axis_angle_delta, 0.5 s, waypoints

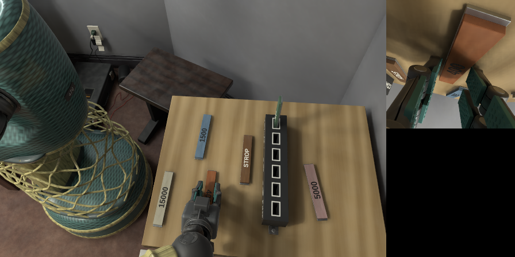R 677 -239 31, -2 79 -62, -100 -3 0, 33. Camera 768 -529 850, -18 50 -85, 98 20 -9

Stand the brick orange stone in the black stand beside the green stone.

position: 0.4 0.8 0.7; gripper: 0.1
